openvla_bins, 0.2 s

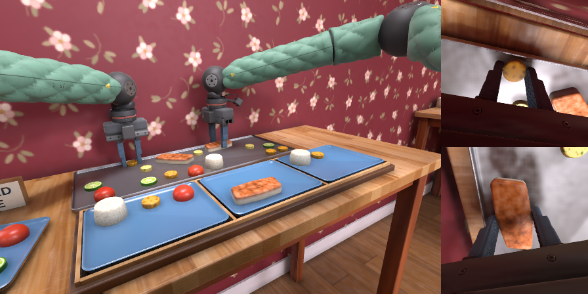R -7 -15 804, 4 95 30, 66 20 -72, 47. L -264 41 688, 4 95 30, 87 -19 46, 32. Camera 1115, -5 -95 -31

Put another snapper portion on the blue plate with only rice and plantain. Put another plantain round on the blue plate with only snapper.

127 122 126 128 128 128 105 128 121 127 128 128 128 69
